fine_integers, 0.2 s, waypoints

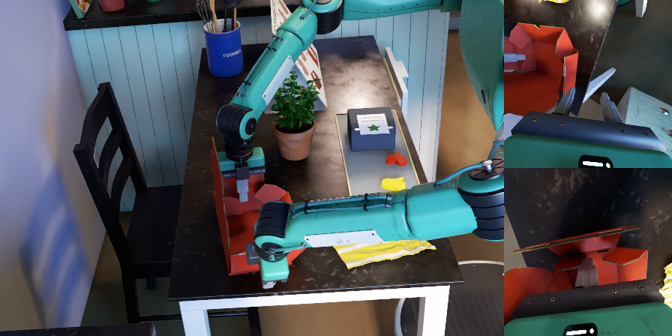R 684 57 57, 2 0 -100, -99 -16 -2, 0. L 624 383 113, 15 -46 -88, -13 87 -48, 50. Base. Camera 558 1400 1043, 6 -83 -56, -100 -2 -8
68393,5672,5680,-23809,20363,-242,0,62397,38335,11322,-2494,29221,-7314,5031,0,0,0

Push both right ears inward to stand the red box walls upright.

67948,5466,4153,-24021,20440,-48,0,62633,38062,9508,-2578,29388,-7782,5031,-28,-3,2
